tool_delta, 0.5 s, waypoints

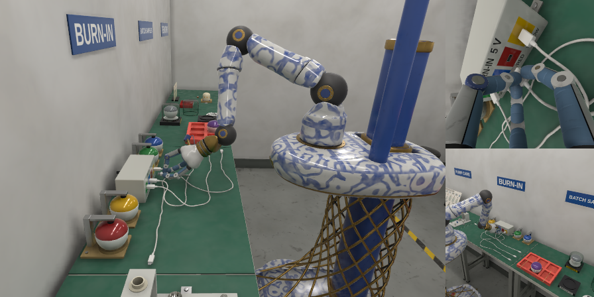R -182 481 958, -81 58 -1, 58 81 -1, 6, tips 0 -6 141, 13 2 145, -13 2 145. Base. Camera 535, 1 37 93, 100 -4 0

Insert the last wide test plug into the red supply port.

R502496507500499499494t500500500i487498494m513498494 B500500500
